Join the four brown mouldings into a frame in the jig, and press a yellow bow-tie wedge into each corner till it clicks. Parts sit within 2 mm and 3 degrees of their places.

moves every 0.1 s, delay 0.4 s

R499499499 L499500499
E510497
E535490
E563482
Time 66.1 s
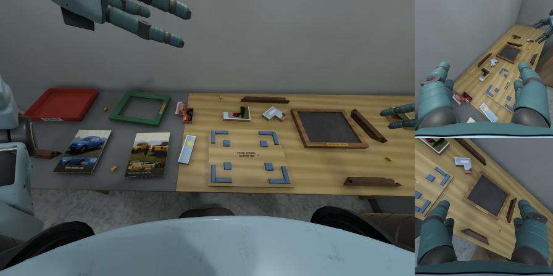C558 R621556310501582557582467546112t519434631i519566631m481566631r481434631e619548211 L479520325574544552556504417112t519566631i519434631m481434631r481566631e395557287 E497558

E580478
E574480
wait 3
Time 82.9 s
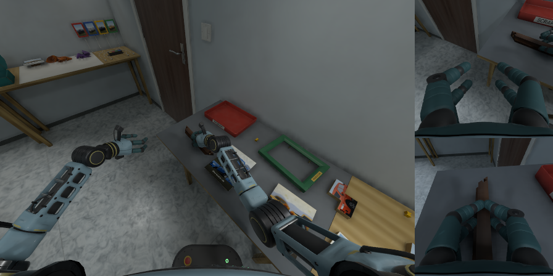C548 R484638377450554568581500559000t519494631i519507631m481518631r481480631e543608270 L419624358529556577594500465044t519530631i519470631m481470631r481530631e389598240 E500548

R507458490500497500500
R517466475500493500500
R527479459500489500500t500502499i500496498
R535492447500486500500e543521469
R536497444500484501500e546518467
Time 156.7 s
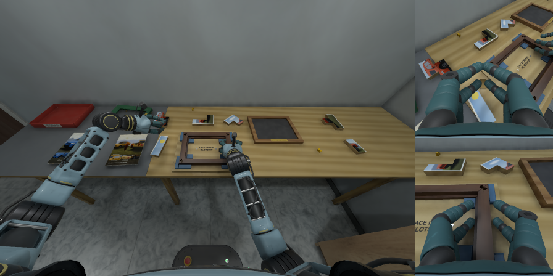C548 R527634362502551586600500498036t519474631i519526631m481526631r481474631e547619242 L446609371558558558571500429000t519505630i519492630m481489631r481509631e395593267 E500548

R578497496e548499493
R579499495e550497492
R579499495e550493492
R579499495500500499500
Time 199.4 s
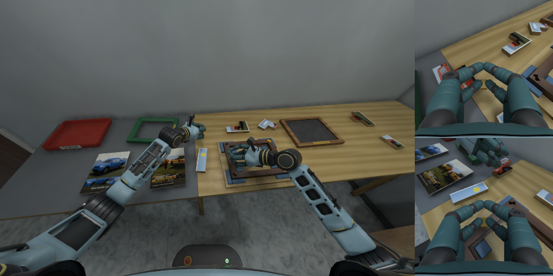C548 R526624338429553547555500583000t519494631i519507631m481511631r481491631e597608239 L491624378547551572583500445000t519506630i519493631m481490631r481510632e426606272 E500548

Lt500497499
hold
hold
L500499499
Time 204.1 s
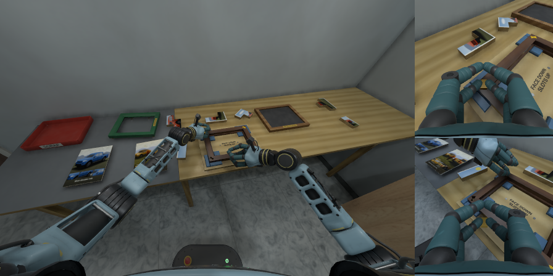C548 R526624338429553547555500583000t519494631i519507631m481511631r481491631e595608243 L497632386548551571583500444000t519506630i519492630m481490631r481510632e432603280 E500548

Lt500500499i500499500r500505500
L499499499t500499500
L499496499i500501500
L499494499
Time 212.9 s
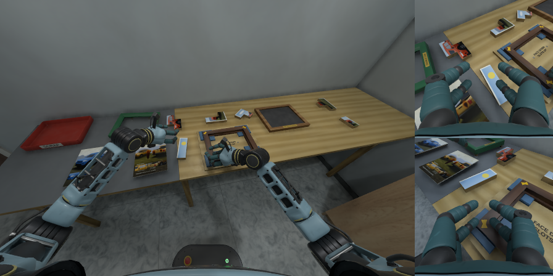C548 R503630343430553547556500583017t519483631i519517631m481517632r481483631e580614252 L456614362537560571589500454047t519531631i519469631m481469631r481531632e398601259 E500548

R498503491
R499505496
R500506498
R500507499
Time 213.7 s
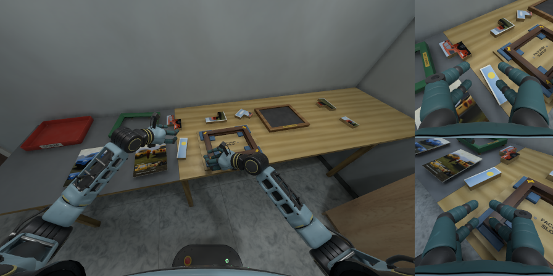C548 R502632339430553548556500583017t519483631i519517631m481517631r481483631e580615248 L456614362537560571589500454047t519531631i519469631m481469631r481531632e398601259 E500548

hold
R500514499m500501501
R500515499
R500515498
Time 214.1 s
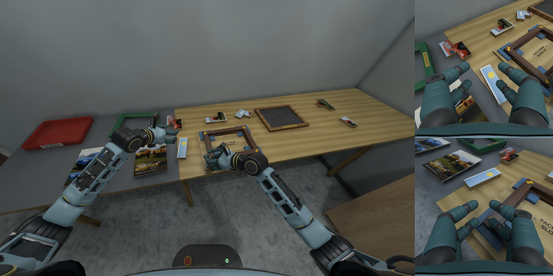C547 R502632340430552549556498583017t519483631i519517631m481516630r481483631e580615249 L456614363537559571589500454047t519531631i519469631m481469631r481531632e398601260 E500548

hold
hold
Rm500501502
hold
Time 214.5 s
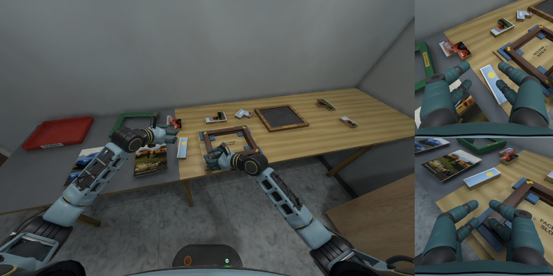C547 R502632341430551549556498583017t519483631i519517631m481516630r481483631e580615249 L456614363537559572589500454047t519531631i519469631m481469631r481531632e399602260 E500548

R500513499t500494500i500506500m500508503r500494500
R500504499t500485500i500515500m500519502r500486500
R502493499m500522502
R508478500496501500500m500524502
R518464500497504500500m500522501
R535463496498508499500m500503500
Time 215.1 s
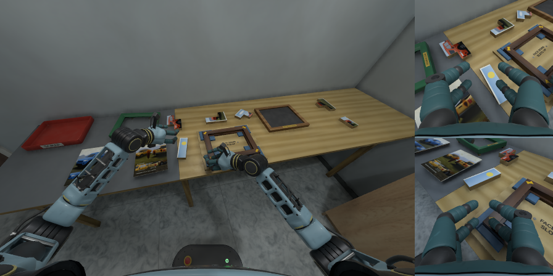C547 R502632341430551549556497583019t519482631i519517631m481516630r481482631e580615249 L456614363537559572589500454047t519531631i519469631m481469631r481531632e399602261 E500548

R551470493498512498500m500494499
R562479493498514497500m500491499
R565483494497515497500
R560486495497514497500
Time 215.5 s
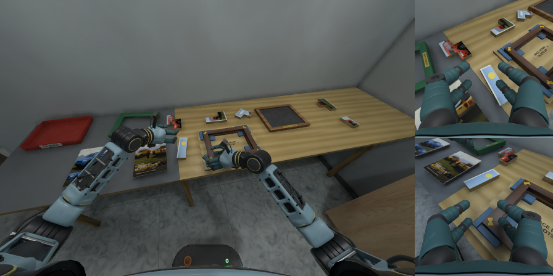C548 R504627339431554548557500582046t519469631i519531631m481538632r481470631e581614248 L456614362537560571589500454047t519531631i519469631m481469631r481531632e398601259 E500548

R552488496498513497500
R541491496499510497500
R530493497499507498500
R518496498499504499500
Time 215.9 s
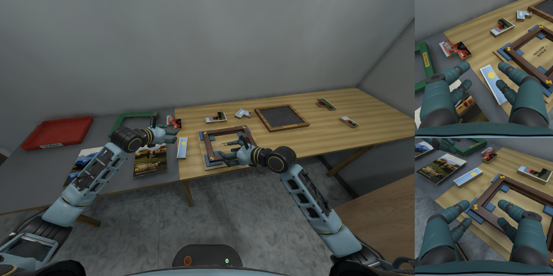C548 R526617337442557557570501571047t519468631i519531631m481532631r481469631e593610241 L456614362537560571589500454047t519531631i519469631m481469631r481531632e398601259 E500548

hold
hold
hold
hold
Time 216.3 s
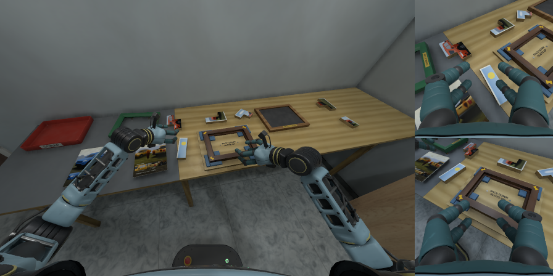C548 R540614336450560562578500563047t519468631i519531631m481532631r481469631e597607236 L456614362537560571589500454047t519531631i519469631m481469631r481531632e398601259 E500548

hold
hold
hold
hold
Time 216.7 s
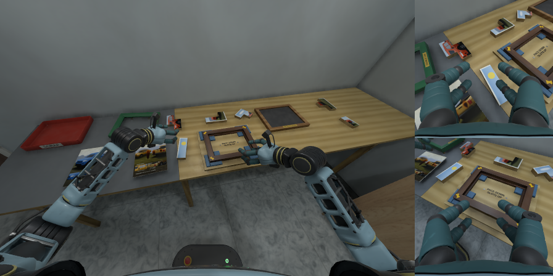C548 R541614336451560563579500562047t519468631i519531631m481532631r481469631e597607236 L456614362537560571589500454047t519531631i519469631m481469631r481531632e398601259 E500548

hold
hold
hold
hold
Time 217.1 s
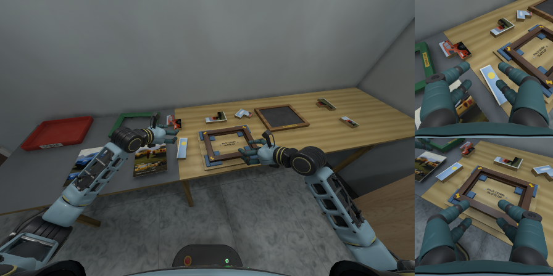C548 R541614336451560563579500562047t519468631i519531631m481532631r481469631e597607236 L456614362537560571589500454047t519531631i519469631m481469631r481531632e398601259 E500548

hold
hold
hold
hold
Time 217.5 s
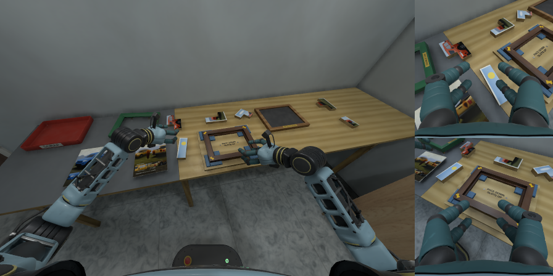C548 R541614336451560563579500562047t519468631i519531631m481532631r481469631e597607236 L456614362537560571589500454047t519531631i519469631m481469631r481531632e398601259 E500548

done
